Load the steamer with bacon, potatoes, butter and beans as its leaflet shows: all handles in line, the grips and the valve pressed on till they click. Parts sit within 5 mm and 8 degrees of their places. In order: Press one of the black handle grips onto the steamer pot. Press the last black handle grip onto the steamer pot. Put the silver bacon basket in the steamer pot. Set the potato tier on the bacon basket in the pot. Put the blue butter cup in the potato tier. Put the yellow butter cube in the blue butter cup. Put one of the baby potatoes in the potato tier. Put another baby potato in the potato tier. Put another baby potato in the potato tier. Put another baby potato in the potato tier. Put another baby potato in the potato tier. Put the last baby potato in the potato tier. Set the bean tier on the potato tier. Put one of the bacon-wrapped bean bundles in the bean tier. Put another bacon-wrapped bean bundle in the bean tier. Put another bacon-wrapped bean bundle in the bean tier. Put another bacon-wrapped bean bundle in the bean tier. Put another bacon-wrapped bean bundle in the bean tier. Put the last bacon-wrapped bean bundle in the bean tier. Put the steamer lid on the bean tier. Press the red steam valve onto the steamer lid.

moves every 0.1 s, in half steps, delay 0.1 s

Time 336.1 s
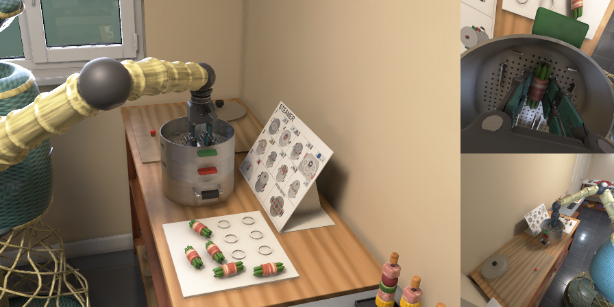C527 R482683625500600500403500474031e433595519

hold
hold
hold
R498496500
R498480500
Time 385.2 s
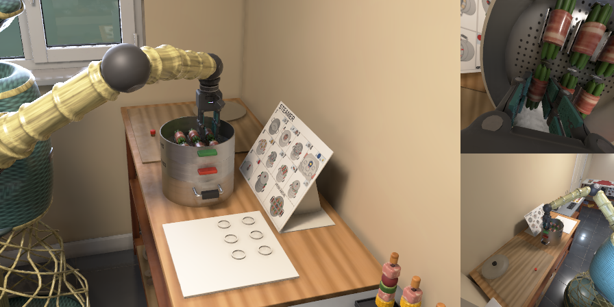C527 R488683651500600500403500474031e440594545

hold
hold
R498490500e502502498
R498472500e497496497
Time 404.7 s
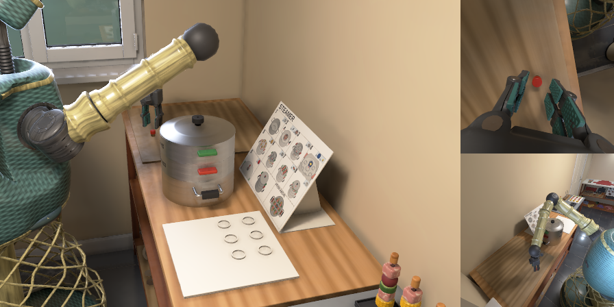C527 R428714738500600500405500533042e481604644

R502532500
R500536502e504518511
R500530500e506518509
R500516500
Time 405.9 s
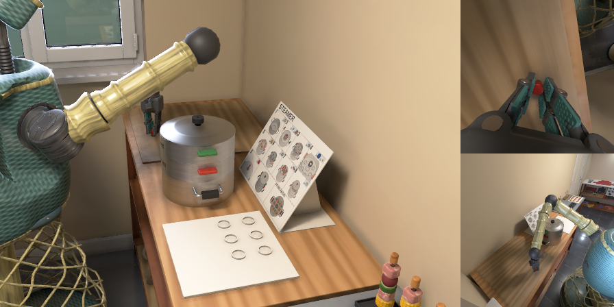C527 R428721738500600500406500533018e482607647

R501462496
R508438480e503474458
R519424463e510470432
R529420445e514470411
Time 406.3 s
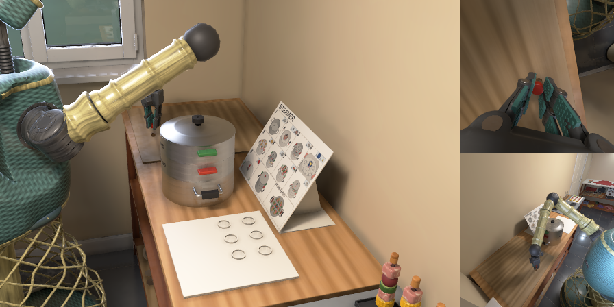C527 R429711735500600500406500533018e482603642

R534424431e513474399
R539430422e514480391
R540434420e513486389
R542436418e511492387
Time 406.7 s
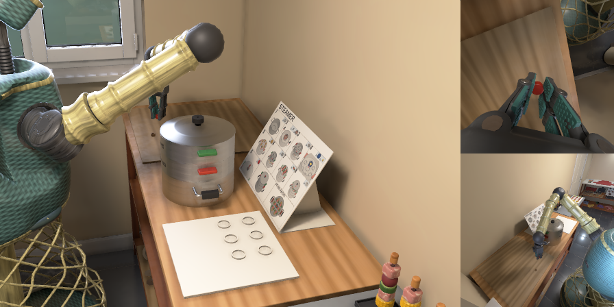C527 R437695720500600501406500533018e485598620

R544438417e507498386
R543442415e505506387
R543444415e502512385
R543446413e499518388
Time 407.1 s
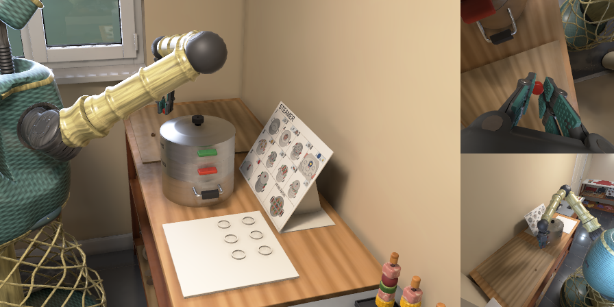C527 R446682701500600501405500533018e487598594

R545446413e497524388
R545446413e493530391
R543446413e490536396
R545446413e489542400
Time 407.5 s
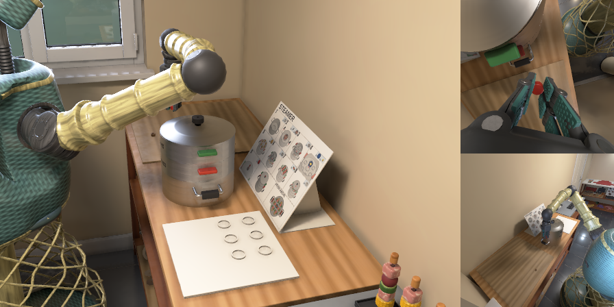C527 R456670682500600501405499533018e486603569

R545446413e488546406
R545448413e487552411
R546450410498502498500e486556417
R546452410
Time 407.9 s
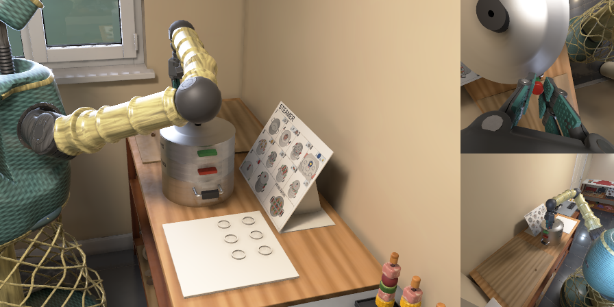C527 R465659663500600501406499533018e483614547

R546456410
R545464413
R542472418
R530490440
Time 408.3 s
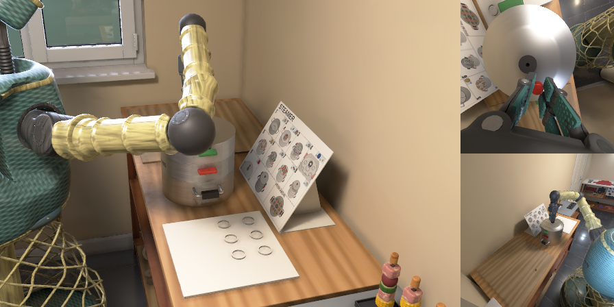C527 R475650643500600501406500533018e480628530

R517506466
R507510486
R502506498
R500502500
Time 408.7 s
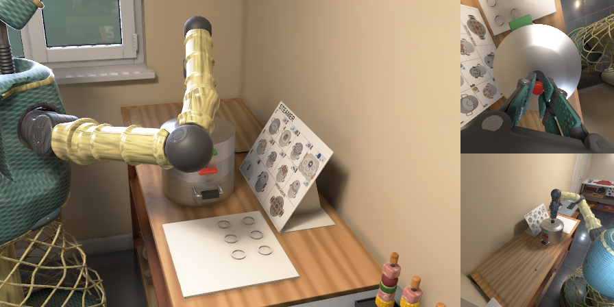C527 R479651637500600500406500533018e479637525

hold
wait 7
R496498501
hold
R498498502
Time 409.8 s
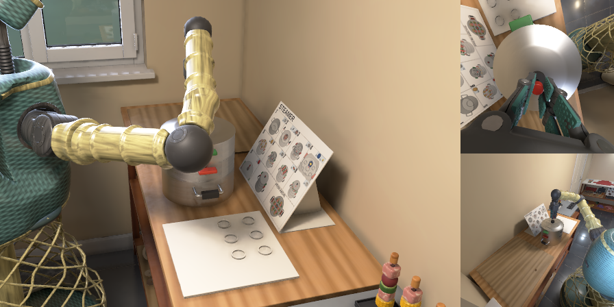C527 R479651636500600500406500533018e479637525

hold
hold
R498510500
R498522502
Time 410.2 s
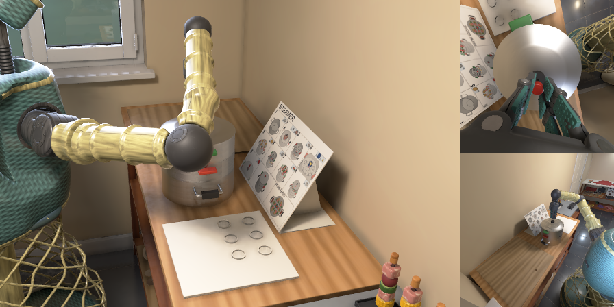C527 R479651637500600500406500533018e479637525

R500526502
R500524502
R498522500
R498520500
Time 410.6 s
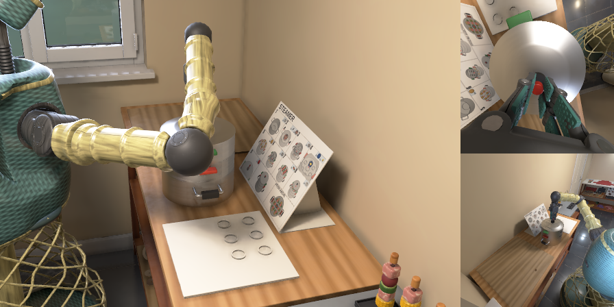C527 R479656637500600500406500533018e479639524

R498520500
R498522500
R498528502
R498532502
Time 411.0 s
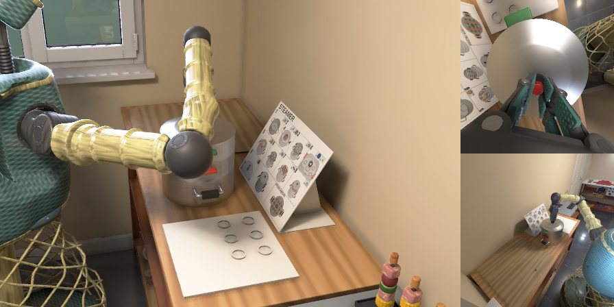C527 R479658637501600500406501533018e479641523

R498526500
hold
hold
R498514502
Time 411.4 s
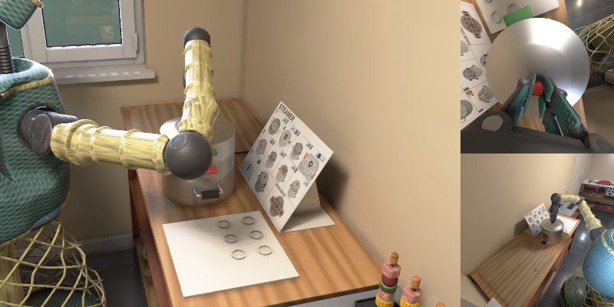C527 R479659637501600500406501533018e479641523

R498504502498500502512
R498500500
hold
hold
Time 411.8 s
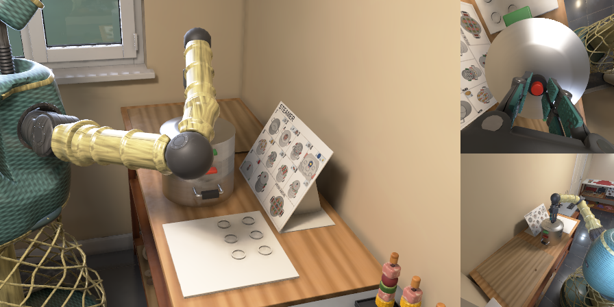C527 R479660637500600500406500533030e479641523

R500496502
R500482502
R498462502500500500540
R497436505500500500540
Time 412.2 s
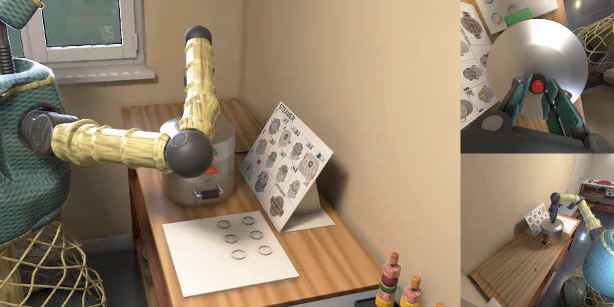C527 R479657637500600500406500533030e479640524

R494418511500500500540e501450522
R488414531500500500540e502430536
R485424552500500500540e500414547
R479442576500500500529e501408561
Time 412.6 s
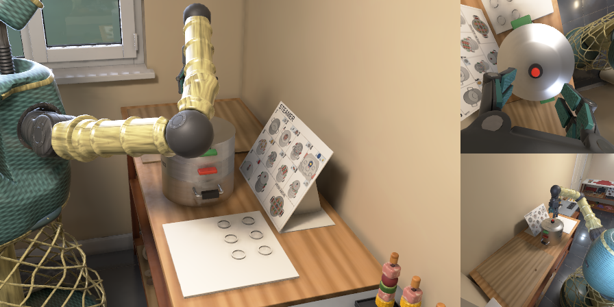C527 R478640641500600500406500533095e479629528

R474460589e502412569
R472472592e501418573
R476478587e498430570
R480486568e499452555
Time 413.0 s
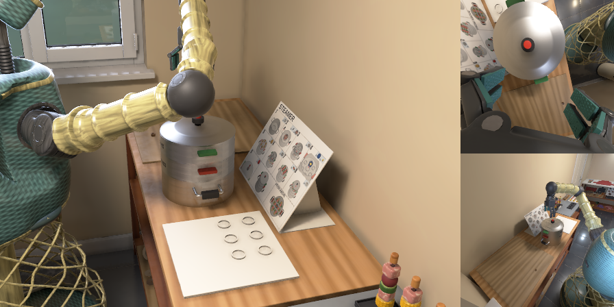C527 R472631660500600499406500533112e479609543

R487492546
R494496522
hold
R498500500
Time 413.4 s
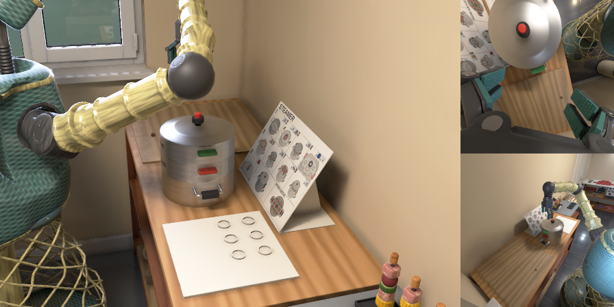C527 R470629668500600500406500534112e479601552

hold
hold
hold
hold
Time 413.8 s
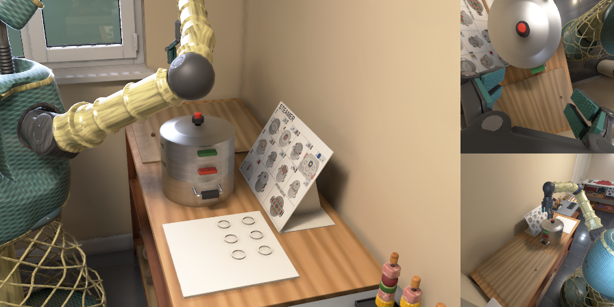C527 R470629668500600500406500534112e479601552

hold
hold
hold
hold
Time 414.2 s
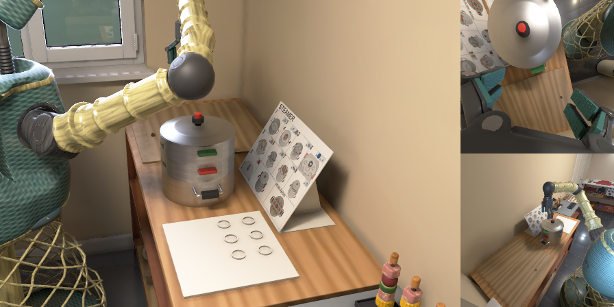C527 R470629668500600500406500534112e479601552

hold
hold
hold
hold
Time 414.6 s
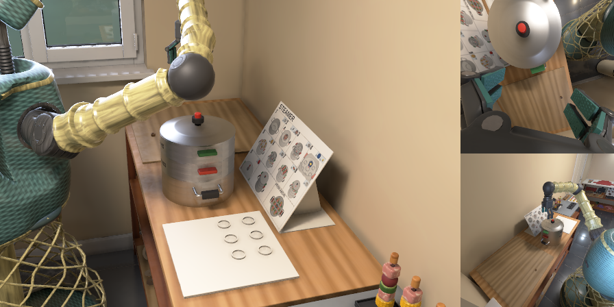C527 R470629668500600500406500534112e479601552

done
